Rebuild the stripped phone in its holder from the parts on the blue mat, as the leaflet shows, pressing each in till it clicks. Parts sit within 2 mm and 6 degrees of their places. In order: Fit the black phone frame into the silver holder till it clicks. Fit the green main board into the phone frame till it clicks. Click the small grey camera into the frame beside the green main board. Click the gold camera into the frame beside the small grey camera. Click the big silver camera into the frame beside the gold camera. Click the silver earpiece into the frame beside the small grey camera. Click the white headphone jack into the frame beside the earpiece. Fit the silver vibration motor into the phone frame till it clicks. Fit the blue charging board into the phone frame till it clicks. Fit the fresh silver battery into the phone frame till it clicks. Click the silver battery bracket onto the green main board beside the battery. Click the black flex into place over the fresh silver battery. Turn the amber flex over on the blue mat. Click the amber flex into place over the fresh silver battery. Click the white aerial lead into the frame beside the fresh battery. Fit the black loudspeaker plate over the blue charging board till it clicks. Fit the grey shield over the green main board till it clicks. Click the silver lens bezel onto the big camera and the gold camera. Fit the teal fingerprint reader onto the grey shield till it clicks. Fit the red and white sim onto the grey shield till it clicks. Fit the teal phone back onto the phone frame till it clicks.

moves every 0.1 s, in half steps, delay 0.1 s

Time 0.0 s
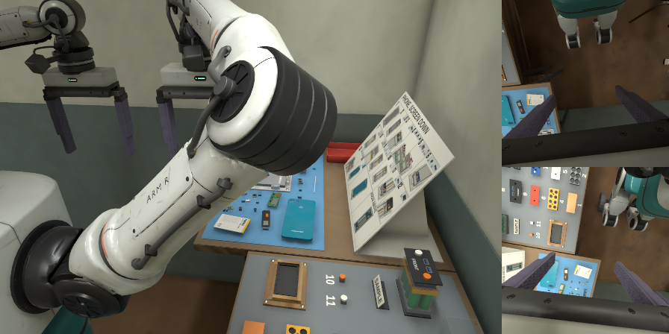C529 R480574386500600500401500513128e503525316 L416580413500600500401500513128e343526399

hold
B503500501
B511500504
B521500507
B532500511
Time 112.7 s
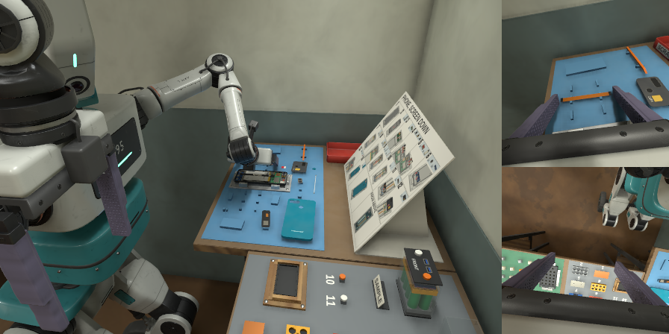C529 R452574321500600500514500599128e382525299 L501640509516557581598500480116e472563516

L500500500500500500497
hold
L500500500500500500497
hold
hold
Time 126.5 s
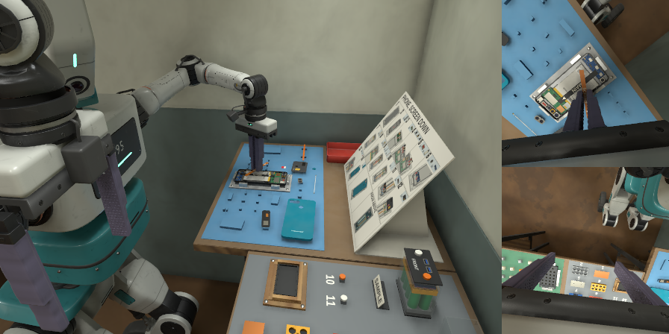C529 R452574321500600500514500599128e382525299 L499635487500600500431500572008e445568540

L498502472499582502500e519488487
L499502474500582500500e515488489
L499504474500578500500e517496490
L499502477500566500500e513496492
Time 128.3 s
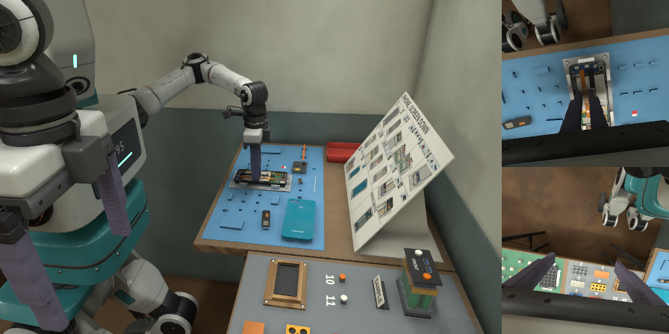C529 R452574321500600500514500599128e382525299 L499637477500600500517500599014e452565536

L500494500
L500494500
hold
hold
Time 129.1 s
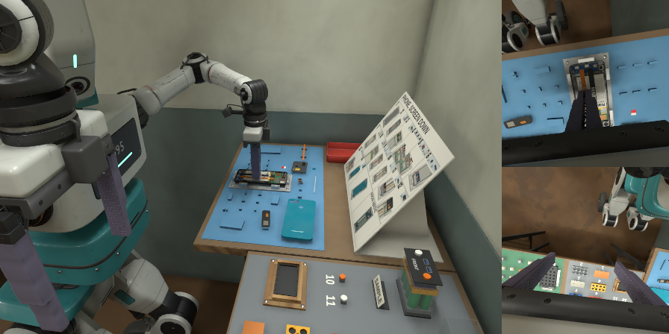C529 R452574321500600500514500599128e382525299 L499636477500600500517500599000e452564536

hold
L500506500
L500510500
L500512500
L500510500
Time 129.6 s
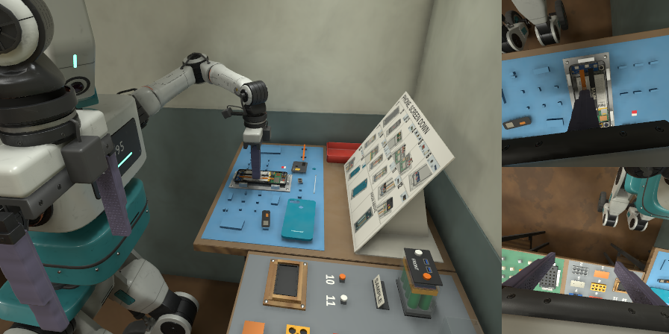C529 R452574321500600500514500599128e382525299 L498637477500600500517500599000e452565536

L500510500
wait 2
L500500500
L503490500500498500510
L517486500500484500500
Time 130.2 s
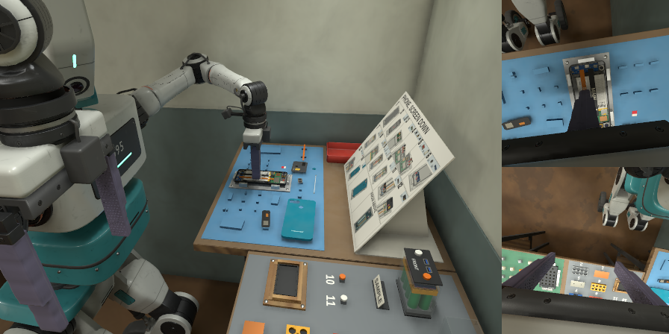C529 R452574321500600500514500599128e382525299 L499637477500600500517500599000e452565535

L536488499500464500500
L561494497500442500500
L581494497498424499500e544480463
L588496497498416499500e546478457
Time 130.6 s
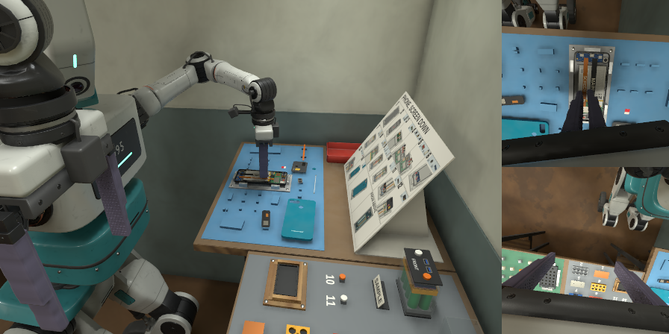C529 R452574321500600500514500599128e382525299 L506635477500600500490500600010e456563532

L588500497501416498500
L587506496501416498500
L587510496501416498500
L583514498500420497500
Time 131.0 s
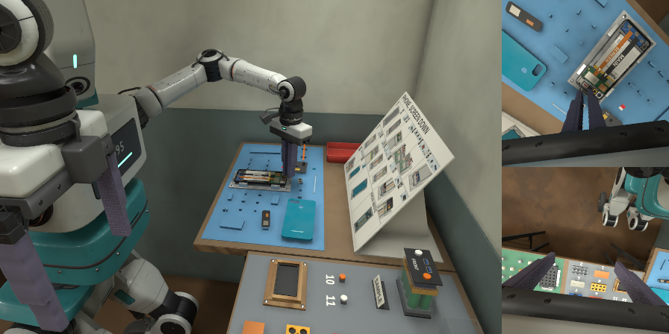C529 R452574321500600500514500599128e382525299 L526635475499600500432499573010e467560521

L576516498500428497500
L557514499500446497500
L537510500501464498500
L519506501501482498500
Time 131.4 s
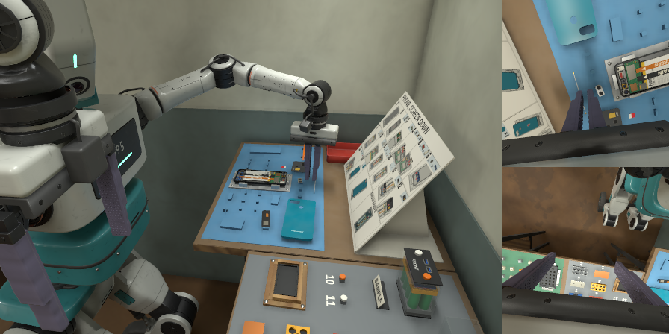C529 R452574321500600500514500599128e382525299 L542638475499600500404499529010e476562510

L506502499
Le497492500
hold
hold
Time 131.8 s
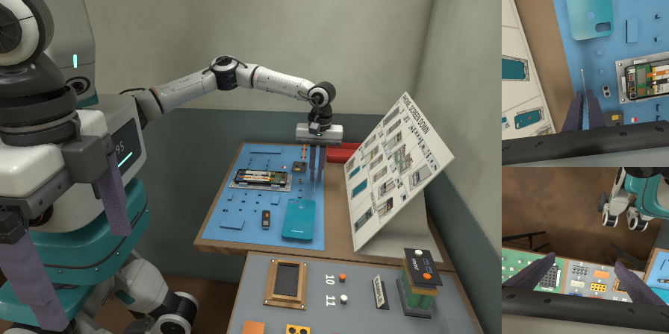C529 R452574322500600500514500599128e382525299 L544638475500600500402500521010e477562507

L500510500
L499518502
L499518502
L499514502
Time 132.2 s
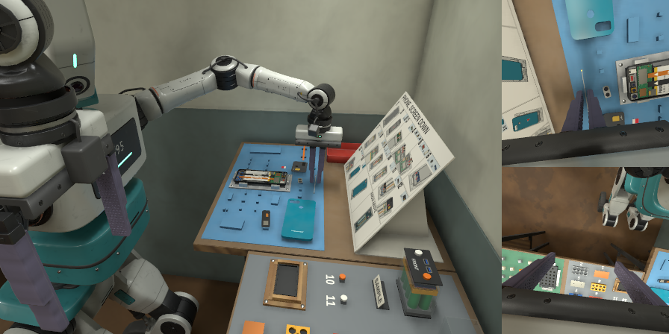C529 R452574321500600500514500599128e382525299 L544640474500600500402500521010e477562508

L500508500
L502504501500500500497
hold
L500502500
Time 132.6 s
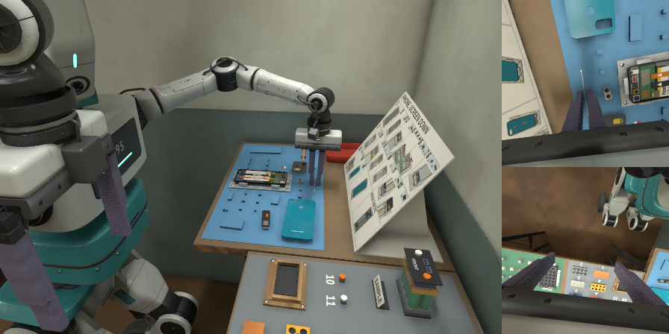C529 R452574321500600500514500599128e382525299 L544642475500600500402500521010e478563508

hold
L500500500500500500497
L500490500
L497478500500502500500
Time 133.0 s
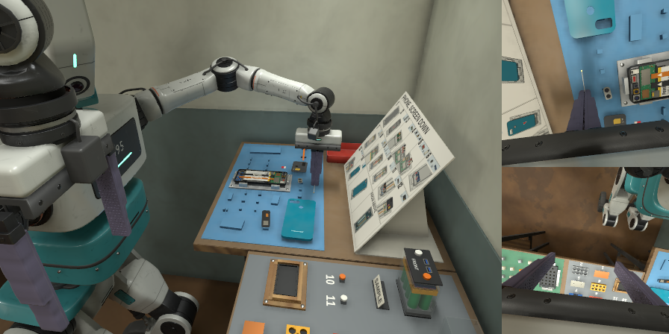C529 R452574321500600500514500599128e382525299 L544642475500600500402500521000e478563508

L481480499500516500500
L462488498500536500500
L439486496500560500500
L420480494499576502500
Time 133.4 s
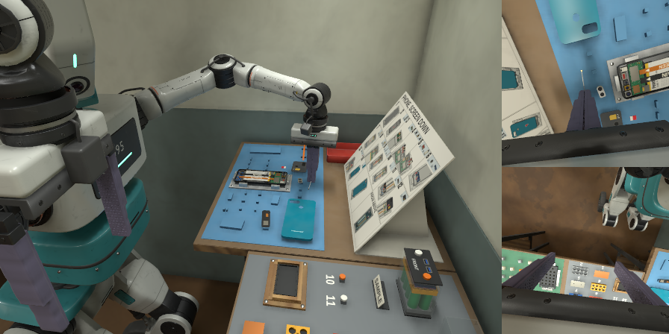C529 R452574321500600500514500599128e382525299 L538638475500600500408500540000e473561514

L410484495499582502500e453488552
L410490495500584503500
L410494495502586501500
L410498495499586502500
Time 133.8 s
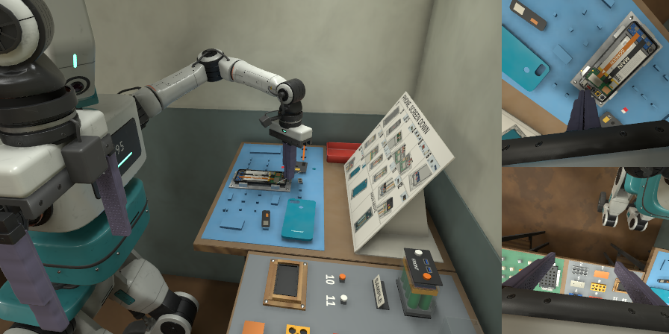C529 R452574321500600500514500599128e382525299 L521635474501600500443500582000e465560523

L415502495500580503500
L423504494500572503500
L442506495500554503500
L462506498499536502500
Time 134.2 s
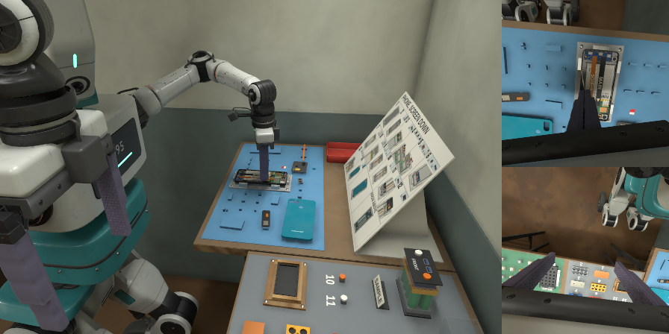C529 R452574321500600500514500599128e382525299 L503635473501600500500500600000e456563532

L481504499499518502500e492496504
Le498492499
hold
hold
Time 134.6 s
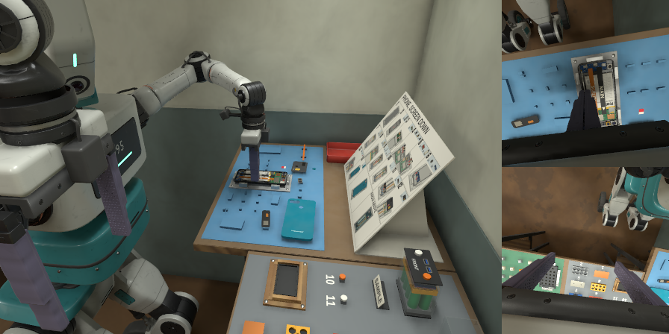C529 R452574321500600500514500599128e382525299 L498636473500600500517500598000e454563534

L502502501
L500506500500500500510
L500506500500500500508
L500502500
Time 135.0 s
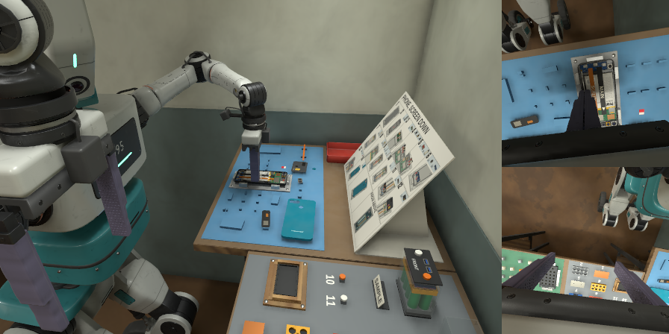C529 R452574321500600500514500599128e382525299 L498637473500600500517500598000e454563534

hold
hold
hold
hold
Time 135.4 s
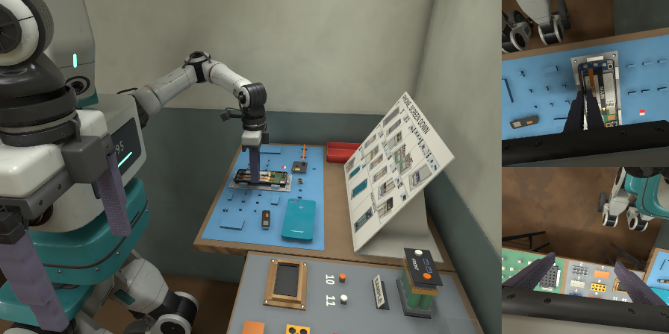C529 R452574321500600500514500599128e382525299 L498637473500600500517500599006e454563534

L497496500
L494492501500500500497
L494494501
hold
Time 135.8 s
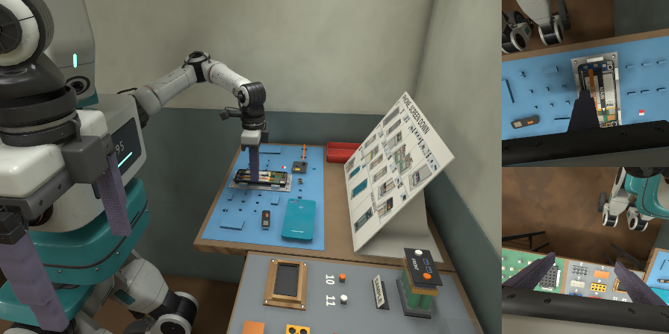C529 R452574321500600500514500599128e382525299 L497636473500600500517500599000e453563534

L500506500
L501510498
L500512500
L500510500
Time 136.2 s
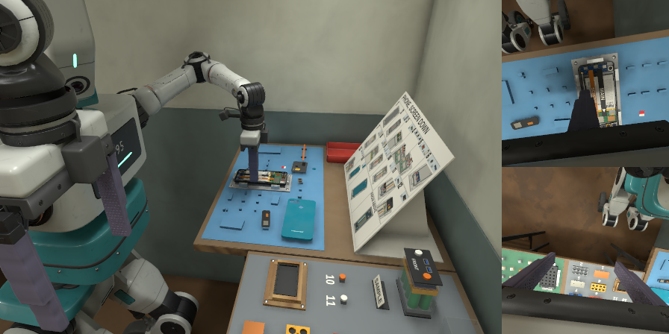C529 R452574321500600500514500599128e382525299 L497637473500600500517500599000e453564534

L500510500
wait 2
L500500500
L500490497502500501540
L505484479500498500540
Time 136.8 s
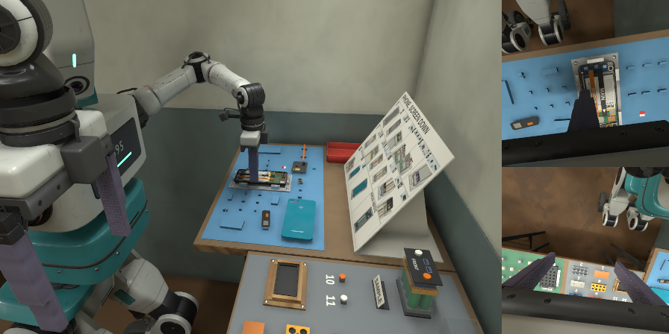C529 R452574321500600500514500599128e382525299 L497637473500600500517500599000e454563534

L510486455500496500540
L514490429500494500540
L519492405500492500540e565470434
L520498396500492500540e567468420
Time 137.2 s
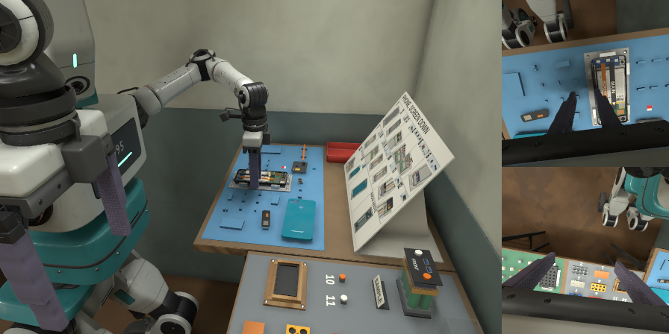C529 R452574322500600500514500599128e382525299 L499634461500600500513500599057e464558523

L520504396498492499525e561474416
L521508402498492499500e554488418
L518512410498492499500e547498425
L514514433e532500442
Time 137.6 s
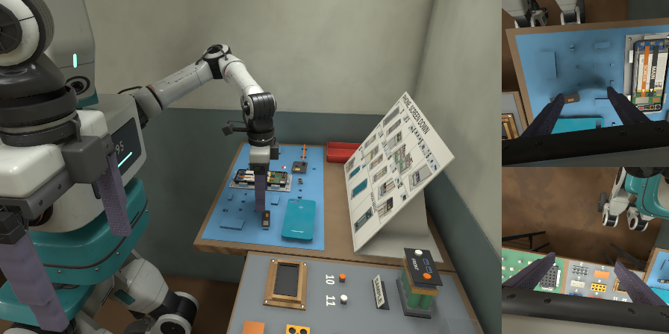C529 R452574321500600500514500599128e382525299 L503634441500600501508499600092e474555509

L509510457498498499500
L504504481
hold
L500500500
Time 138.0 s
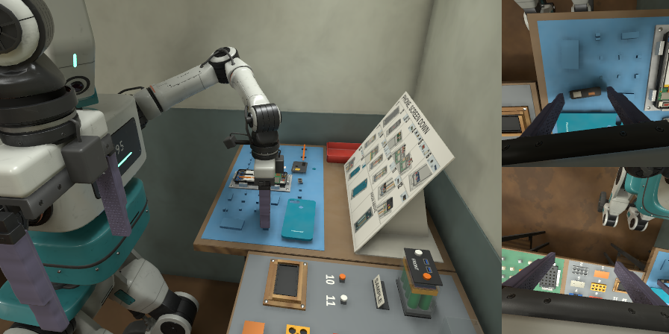C529 R452574321500600500514500599128e382525299 L504637430500600500505500600092e479555499

hold
L502502501
L502512501
L502520501
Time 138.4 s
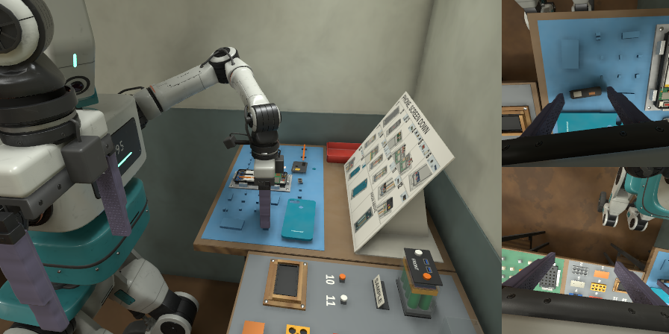C529 R452574321500600500514500599128e382525299 L505637430500600500505500600092e479555499

L499518502
L499514502
hold
L500502500
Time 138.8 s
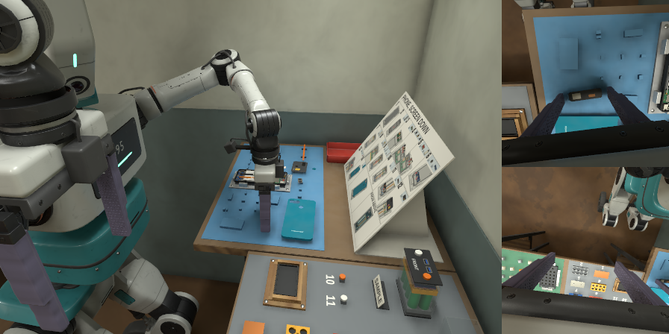C529 R452574321500600500514500599128e382525299 L504641430500600500506500600092e480557499

L500500500500500500478
hold
hold
hold
hold
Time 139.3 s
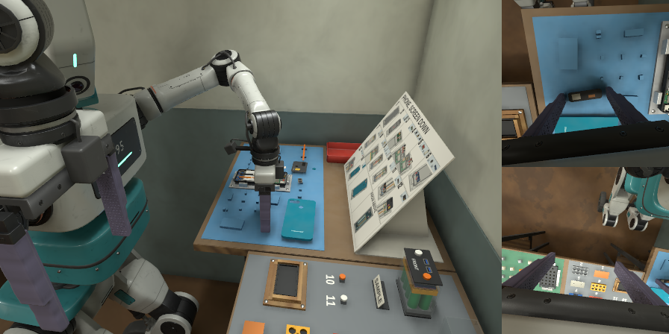C529 R452574321500600500514500599128e382525299 L504641429500600499506501600072e480557499

hold
L501498506502500501497
L500490507
L499480509
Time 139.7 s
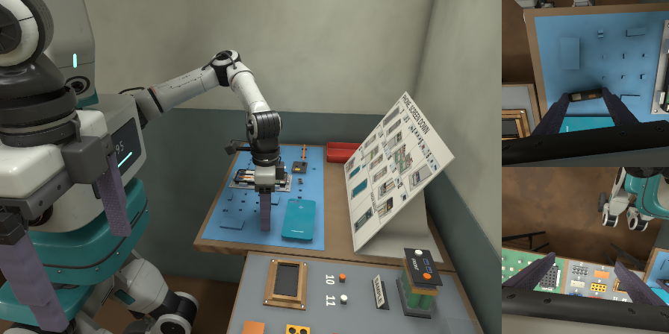C529 R452574321500600500514500599128e382525299 L504641429499600499506501600071e480557499

L494480523501500498500
L487486535
L479488556500504500500
L471486575500506500500
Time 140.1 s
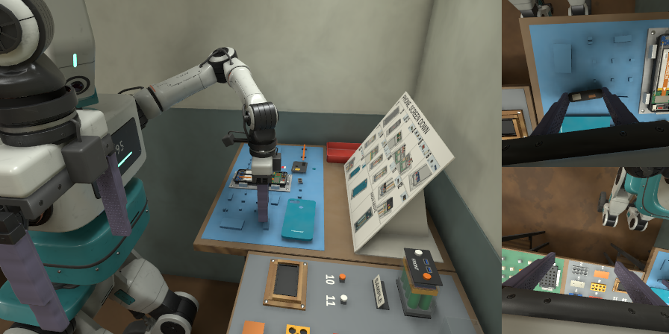C529 R452574321500600500514500599128e382525299 L502637438500600500507500600071e476556507

L468486583500506500500e449502574
L468490583502504501500e444504571
L467494580502504501500e444516568
L469496581502506501500e439524567
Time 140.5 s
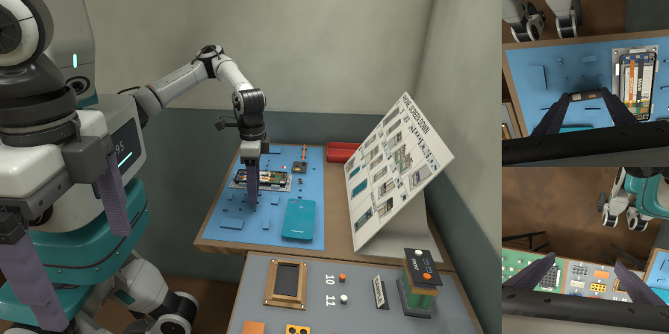C529 R452574321500600500514500599128e382525299 L496634454500600500511500599071e467556520

L468500583502506501500e434526564
L468504583502504501500e431530559
L469506577502504501500
L473508569502504501500
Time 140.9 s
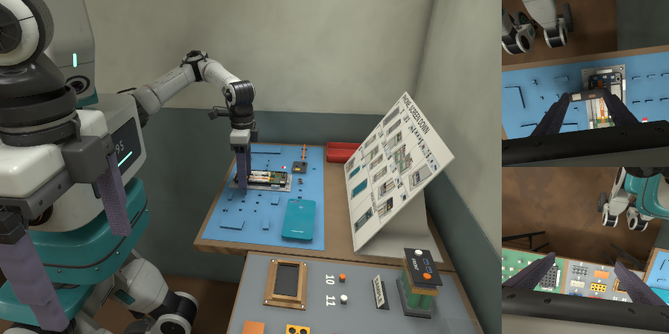C529 R452574322500600500514500599128e382525299 L488635474500600500515500599071e448565538

L480508552
L487506535502502501500
L494502518
hold
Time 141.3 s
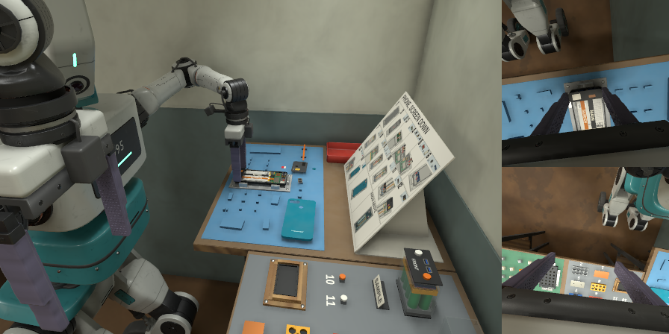C529 R452574321500600500514500599128e382525299 L485636482500600500517500599071e441570542

hold
hold
L501504498
L500508500500500500505
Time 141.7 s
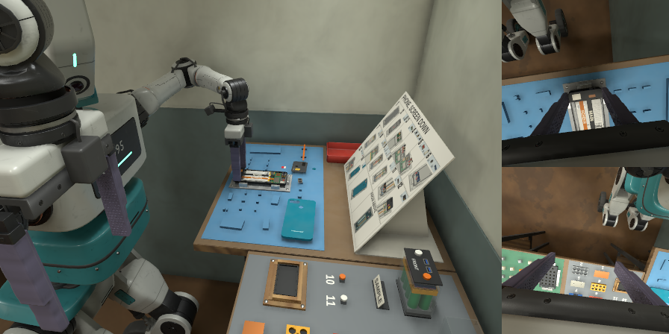C529 R452574321500600500514500599128e382525299 L485636482500600500517500599071e441570542

hold
hold
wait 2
L500494500
L500490500500500500460
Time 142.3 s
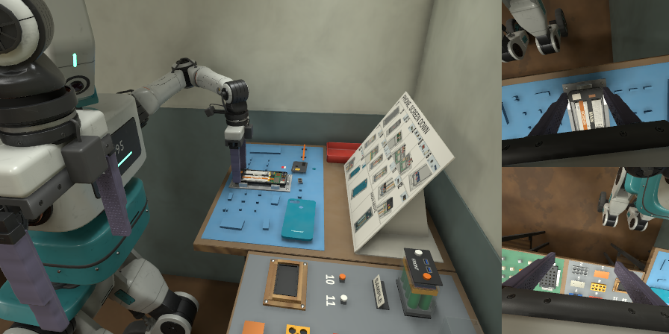C529 R452574321500600500514500599128e382524299 L485637483500600500517500599076e440570543

L501492498500500500460
L501498498500500500460
hold
hold
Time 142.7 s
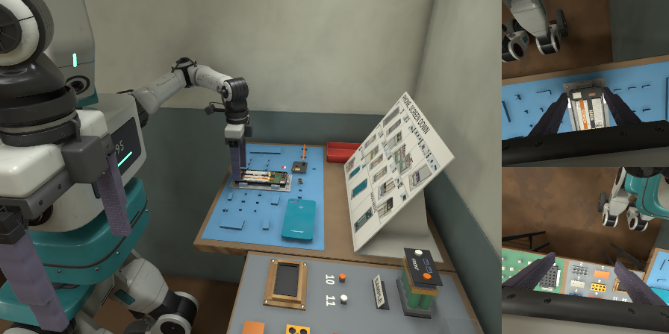C529 R452574321500600500514500599128e382524299 L486635482500600500517500599072e441570542

L500500500500500500460
L500500500500500500460
hold
hold
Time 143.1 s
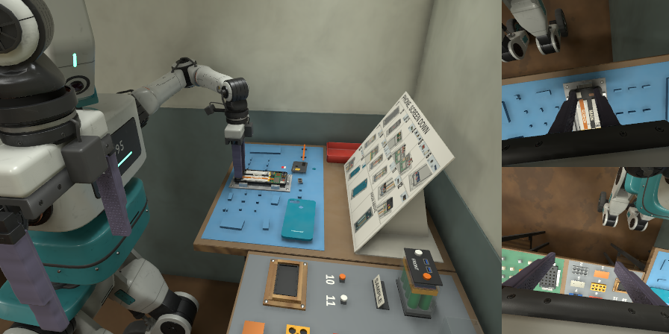C529 R452574321500600500514500599128e382524299 L486635482500600500517500599036e441570542

hold
hold
hold
L500502500
L500506500
